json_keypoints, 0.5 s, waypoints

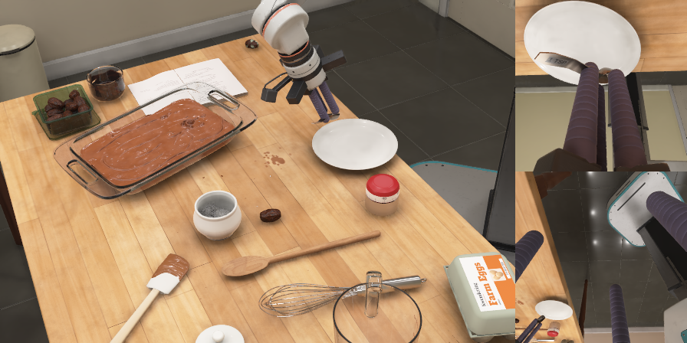R 433 41 252, 0 0 -100, 0 -100 0, 116. L 306 585 95, -31 -23 -92, 79 -61 -11, 14. Camera -8 1716 892, 30 -72 -63, -94 -35 -5
{"right": {"points": [433.4, 41.1, 371.6, 433.1, 109.0, 251.5, 433.1, -27.0, 251.6]}, "left": {"points": [343.2, 612.6, 205.4, 319.6, 574.1, 92.9, 292.6, 595.0, 96.6]}}

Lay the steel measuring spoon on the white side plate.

{"right": {"points": [433.5, 40.6, 371.6, 433.1, 108.4, 251.5, 433.1, -27.6, 251.7]}, "left": {"points": [272.8, 631.0, 135.2, 254.4, 554.0, 44.4, 239.9, 566.6, 38.9]}}
